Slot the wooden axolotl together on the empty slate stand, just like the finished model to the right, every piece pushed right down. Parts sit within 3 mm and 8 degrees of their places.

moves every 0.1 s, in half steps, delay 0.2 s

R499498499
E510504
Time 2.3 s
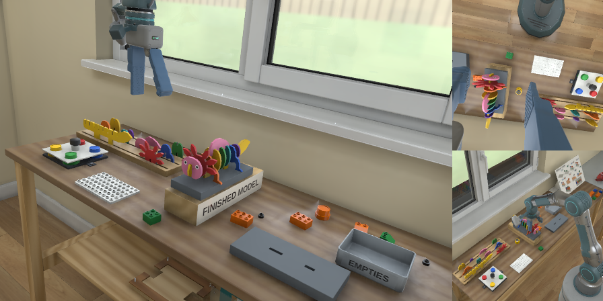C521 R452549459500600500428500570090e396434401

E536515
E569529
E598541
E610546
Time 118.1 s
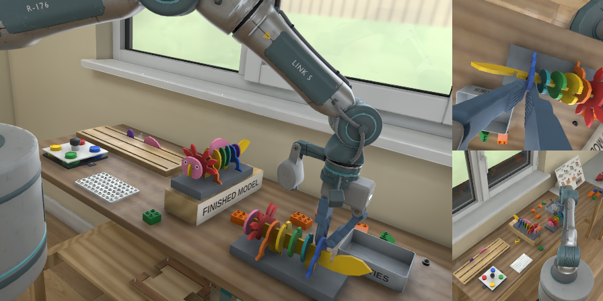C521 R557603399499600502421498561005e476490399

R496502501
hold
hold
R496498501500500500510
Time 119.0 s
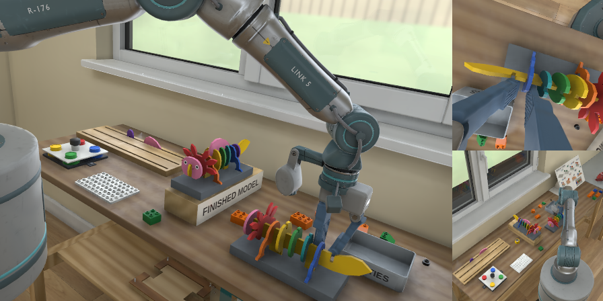C521 R557605399499600502420498561016e476490400

hold
R497484500
R496464501
R497430502
R494404505
R476404525500492500500
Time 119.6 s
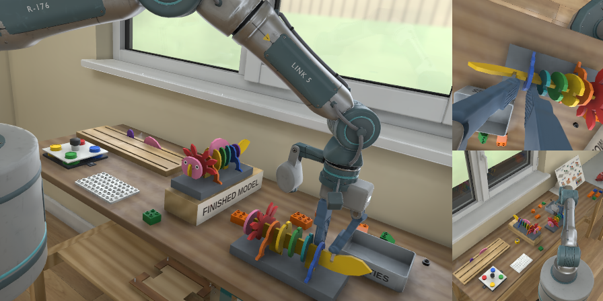C521 R556598399499600502420498561016e474486400

R454422552500484503500
R440438570498478501500
R436448577500478500500
R431456579500478500500
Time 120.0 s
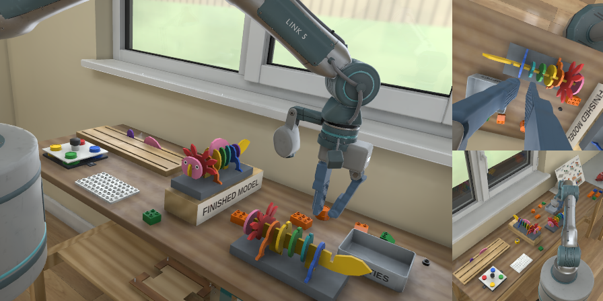C521 R551582406499600501416498555016e467470405

R430460580501478502500
R429464581501478502500
R430468582501480502500
R428472583501478502500
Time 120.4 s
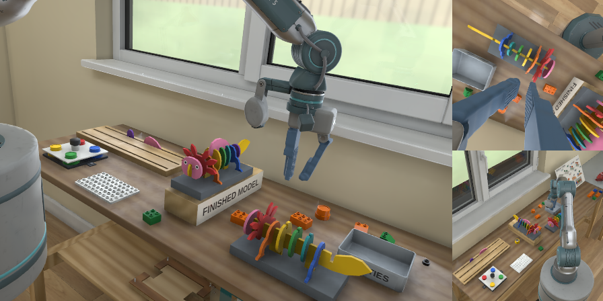C521 R535573425499600501408499538016e456457413

R428474584500478500500
R428478584500478500500
R428480584501480502500
R427482585500480502500
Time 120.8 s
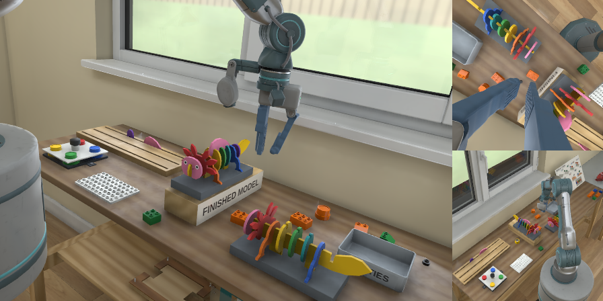C521 R522569440499600500403499525016e446449421

R427486585502478502500
R426488584502478500500
R427490585500478500500
R428492585500478500500
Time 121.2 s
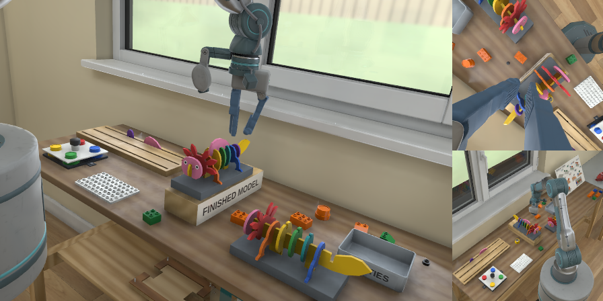C521 R507566458499600500400499510016e438444428

R427496586502480502500
R425498585502480502500
R426500585502478500500
R427504584502478500500
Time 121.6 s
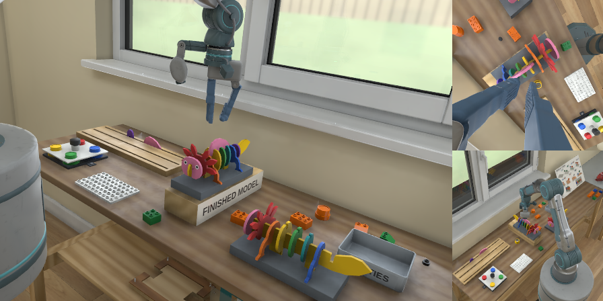C521 R493565476499600500400499494016e430442436

R427506583502478500500
R427508583500480502500
R427510585500480502500
R427514585502478500500
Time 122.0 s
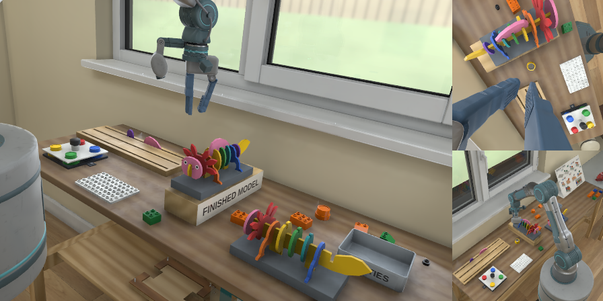C521 R476567496499600499403499477016e424442445

R428516583502478501500
R428518582502478501500
R431520581502478501500
R431522581502480501500
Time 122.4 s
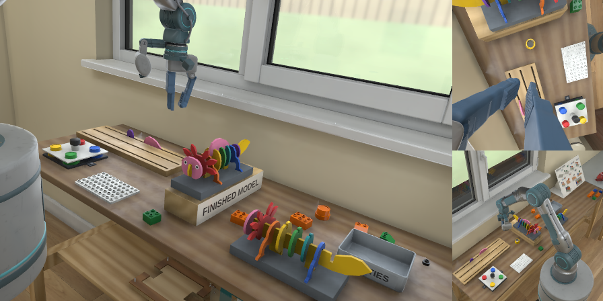C521 R463570512499600499407499463016e418446455

R431524580502480501500
R432528579502478501500
R432530579503478499500
R432532578503478499500
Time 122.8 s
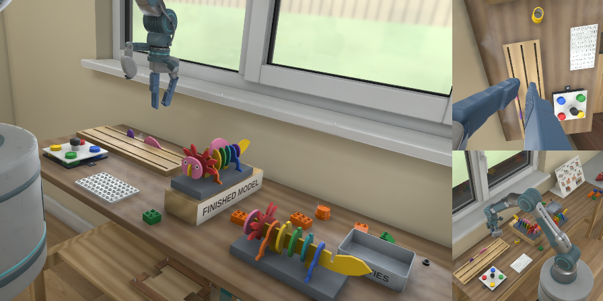C521 R447576532500600499415499447016e413453467

R433534577502478501500
R434540575502478501500
R437542575503480500500
R437546572503480500500
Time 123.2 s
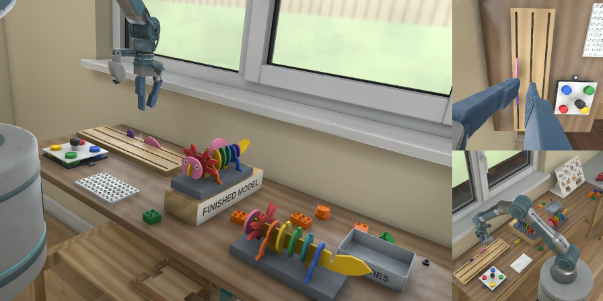C521 R434583547500600499423499436016e407463478

R438550571503478500500
R441560566501478501500
R450564558503480500500
R471554534503488500500
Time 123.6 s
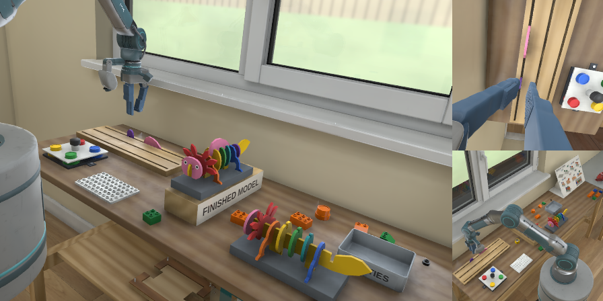C521 R421593563500600499434500425016e400477489

R492536509
R502514496
R502502496
hold
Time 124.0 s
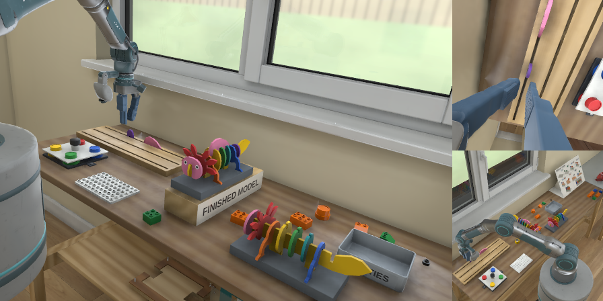C521 R416604569500600499440500420016e399485493

hold
R500498497
hold
R502498496
R502498493
hold
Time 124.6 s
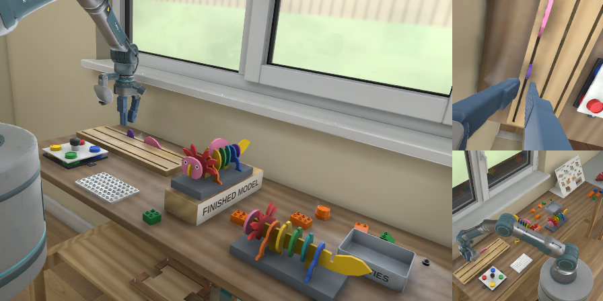C521 R416604569500600500440500420016e399485493

R502496496
hold
hold
R500502497
R500510497
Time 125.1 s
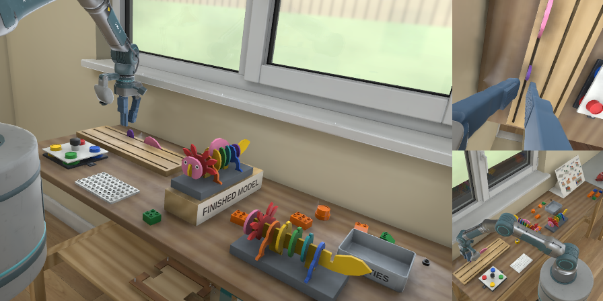C521 R416604569500600500440500420016e399485493

R502528499
R502544499
R502542499
R502524499
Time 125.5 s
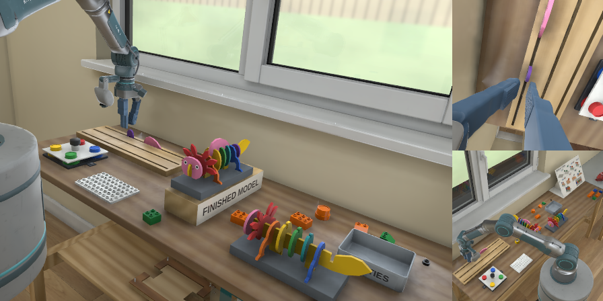C521 R416610569500600500440500420016e400489495

R500508497
hold
hold
hold
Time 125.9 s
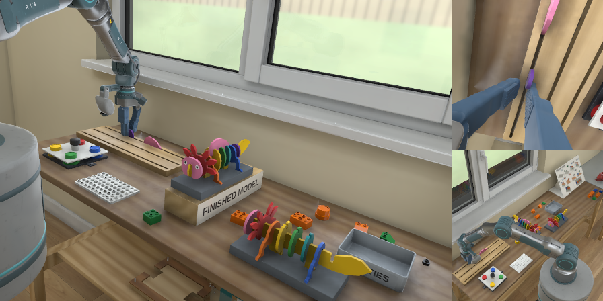C521 R417614569500600500440500420016e400492495

hold
hold
hold
R499496498
hold
hold
R500496497
R500496497500500500484
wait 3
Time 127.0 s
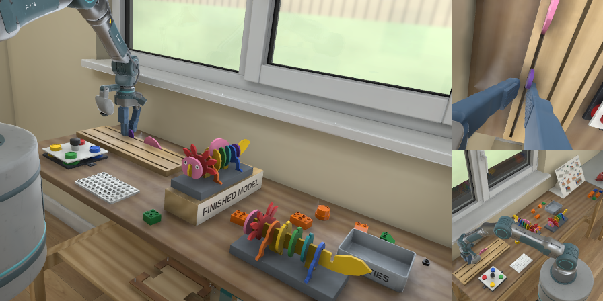C521 R417614569500600500440500420005e400492495

hold
hold
R500482497
R500464497
R500432497
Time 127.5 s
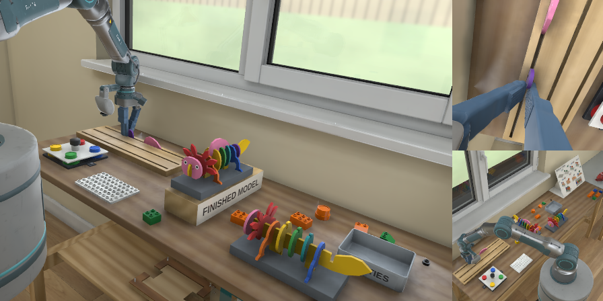C521 R417612569500600500440500420005e400491495

R502410493
R522404473500508500500
R545418446498518501500
R560430430498522501500
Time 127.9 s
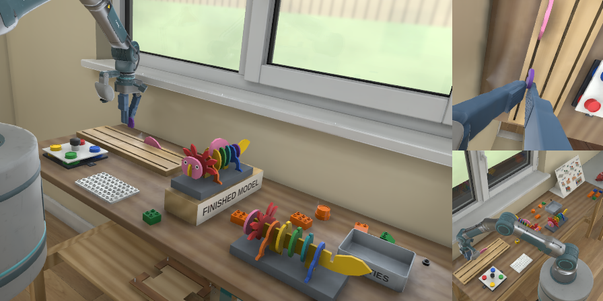C521 R418597567500600500438501422005e400479490

R563440423498522501500
R564446419500520500500
R567450417499520499500
R569454417499522499500
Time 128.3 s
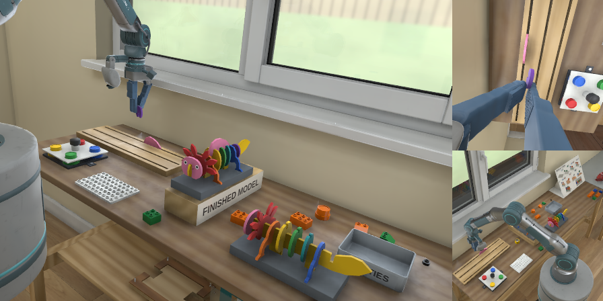C521 R433583550500600501425501434005e406463479

R569458417497522500500
R570460415497522500500
R570462415498522499500
R571466413498520499500
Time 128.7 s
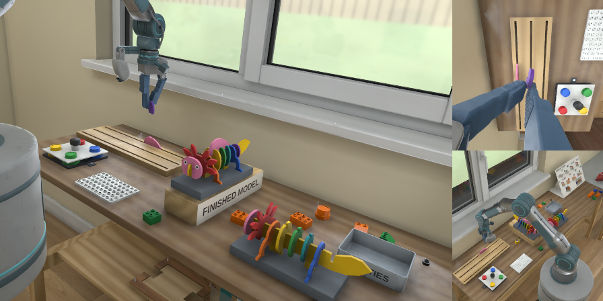C521 R445576535500600500417500445005e412453467

R572468413500520500500
R572472414500522500500
R572474413498522499500
R572476412498522499500
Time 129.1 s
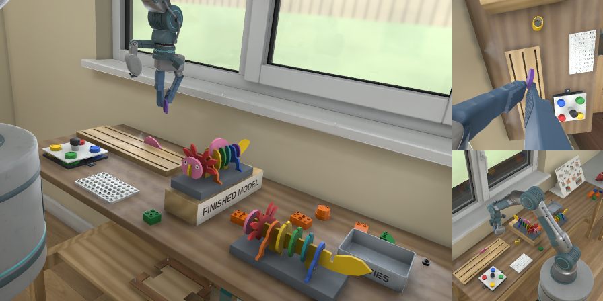C521 R460569517500600501409500458005e418446456

R572478411498520499500
R573480412498520499500
R573484413498522499500
R573486413498522499500
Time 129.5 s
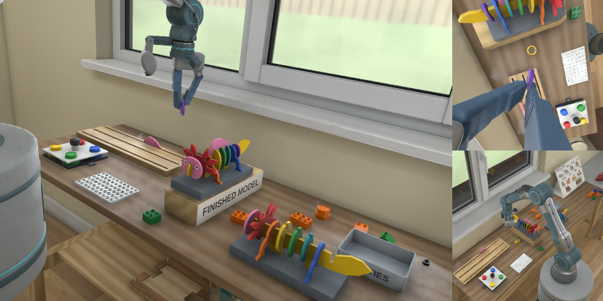C521 R477565497499600501403500475005e423442445

R571488412499520498500
R571490410498520498500
R572492411498522500500
R572494412498522500500
